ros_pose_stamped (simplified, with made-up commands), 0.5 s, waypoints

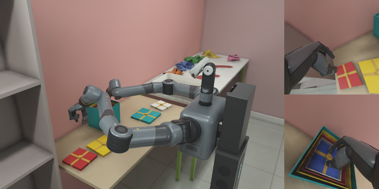R 774 -49 881, 0 -1 -100, 99 -11 0, 15, tips 16 25 124, 26 69 125, 6 44 69, -13 41 62. L 641 302 993, 0 0 -100, -97 -23 0, 17, tips 16 -23 123, 26 -69 125, 6 -44 74, -13 -40 66. Base. Camera -288 1114 1698, 49 -77 -42, -84 -54 1
right_pose: {position: {x: 0.7742, y: -0.0494, z: 0.8806}, orientation: {x: 0.744, y: 0.669, z: -0.004, w: 0.004}}
right_gripper: {position: 0.0147}
right_thumb: {thumb_x: 0.0163, thumb_y: 0.0253, thumb_z: 0.1238}
right_index: {index_x: 0.0255, index_y: 0.0692, index_z: 0.1250}
right_middle: {middle_x: 0.0056, middle_y: 0.0437, middle_z: 0.0690}
right_ring: {ring_x: -0.0133, ring_y: 0.0413, ring_z: 0.0616}
left_pose: {position: {x: 0.6407, y: 0.3017, z: 0.9925}, orientation: {x: 0.783, y: -0.621, z: 0.002, w: 0.001}}
left_gripper: {position: 0.0168}
left_thumb: {thumb_x: 0.0165, thumb_y: -0.0232, thumb_z: 0.1234}
left_index: {index_x: 0.0255, index_y: -0.0694, index_z: 0.1252}
left_middle: {middle_x: 0.0056, middle_y: -0.0435, middle_z: 0.0744}
left_ring: {ring_x: -0.0131, ring_y: -0.0405, ring_z: 0.0662}
base: {forward: 0.0000, left: 0.0000, turn_left: 0.000}

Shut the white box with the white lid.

right_pose: {position: {x: 0.7549, y: -0.0944, z: 0.9408}, orientation: {x: 0.740, y: 0.672, z: -0.004, w: 0.004}}
right_gripper: {position: 0.0160}
right_thumb: {thumb_x: 0.0163, thumb_y: 0.0233, thumb_z: 0.1238}
right_index: {index_x: 0.0256, index_y: 0.0685, index_z: 0.1251}
right_middle: {middle_x: 0.0056, middle_y: 0.0436, middle_z: 0.0743}
right_ring: {ring_x: -0.0133, ring_y: 0.0401, ring_z: 0.0661}
left_pose: {position: {x: 0.6407, y: 0.3015, z: 0.9925}, orientation: {x: 0.783, y: -0.622, z: 0.002, w: 0.001}}
left_gripper: {position: 0.0170}
left_thumb: {thumb_x: 0.0166, thumb_y: -0.0230, thumb_z: 0.1234}
left_index: {index_x: 0.0251, index_y: -0.0695, index_z: 0.1252}
left_middle: {middle_x: 0.0056, middle_y: -0.0436, middle_z: 0.0740}
left_ring: {ring_x: -0.0132, ring_y: -0.0404, ring_z: 0.0663}
